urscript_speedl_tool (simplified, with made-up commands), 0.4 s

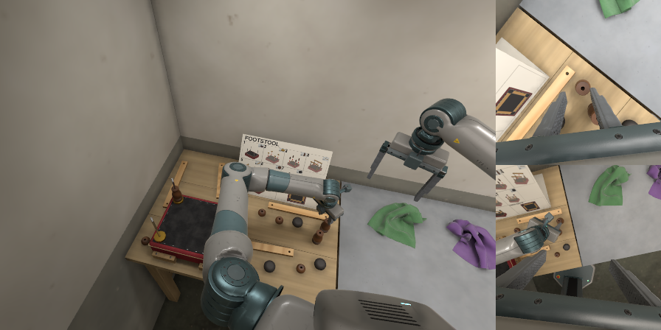R 451 661 488, 0 100 0, 82 0 -57, 128. L 367 1065 608, 21 97 14, 55 0 -84, 48. Base. Camera 1176, 2 76 64, 100 -3 0

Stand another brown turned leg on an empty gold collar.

right: speedl(in_tool([-0.001, 0.000, 0.000, 0.00, 0.00, 0.00]), a=5)
right: rq_move(0)
left: speedl(in_tool([0.011, 0.012, 0.013, -0.01, 0.00, 0.03]), a=5)
left: rq_move(160)
set_base([0.000, 0.000, 0.000])
